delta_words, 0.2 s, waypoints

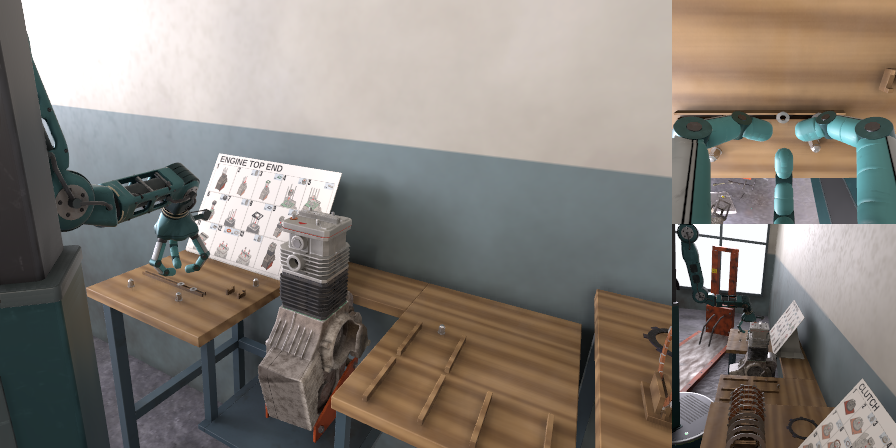R -350 443 919, 0 100 0, 50 0 -87, 26, tips 0 -21 137, 18 11 137, -19 11 137. Base. Camera 485, 1 32 95, 100 -4 0

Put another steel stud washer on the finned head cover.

R down 18 away 1 tipaway 0 close 1t500500500i499500500m501500500 B500500500
